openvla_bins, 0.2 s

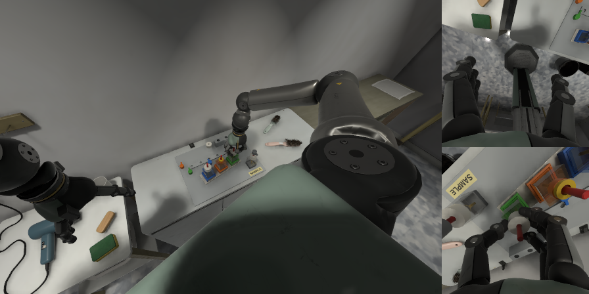R 74 23 843, -5 61 79, -100 -4 -4, 29, tips 0 -18 143, 23 14 144, 0 28 147, -23 9 143. L -310 164 402, 0 60 80, 78 -50 38, 126, tips 0 76 145, 23 -74 147, 0 -74 147, -23 -74 147. Base. Head -39 53. Camera 802, 0 -60 -80

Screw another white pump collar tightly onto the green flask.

128 128 128 128 143 148 28 128 128 128 128 128 128 128 128 128 128 128 128 128 128 128 128 128 128 255 128 128 128 128 128 128 128 128 128 128 128 128 128 128 128 128 128
